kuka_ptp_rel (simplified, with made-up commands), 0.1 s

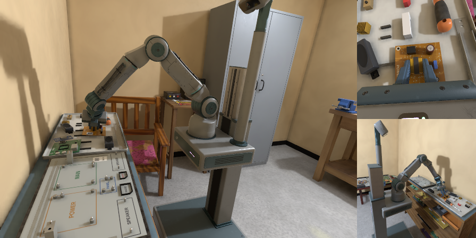R joints -5 42 -14 100 -48 42 -53, 602 -186 31, 7 -64 -77, -99 3 -11, 25. Torso joints 482. Base. Camera 574 871 417, -38 -88 -30, -93 37 9

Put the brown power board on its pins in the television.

PTP_REL {A1 0.05, A2 -0.32, A3 0.06, A4 0.00, A5 0.08, A6 0.23, A7 -0.26}
GRIP(14.0)
